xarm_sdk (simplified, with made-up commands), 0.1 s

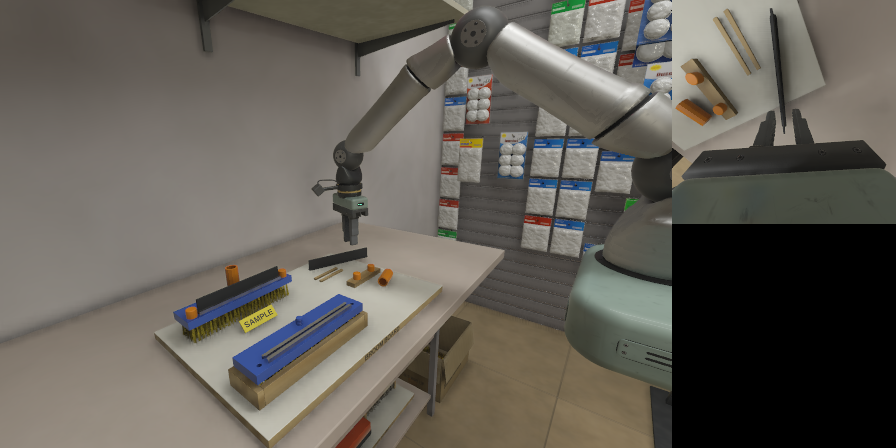R 636 69 75, 0 0 -100, 93 -37 0, 24. Camera 113 712 358, 64 -72 -28, -75 -66 -4
arm.set_servo_cartesian([635.7, 68.7, 75.5, -179.9, 0.1, 68.5])
arm.set_gripper_position(184)

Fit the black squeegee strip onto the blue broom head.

arm.set_servo_cartesian([630.4, 65.5, 65.4, -179.8, 0.1, 68.5])
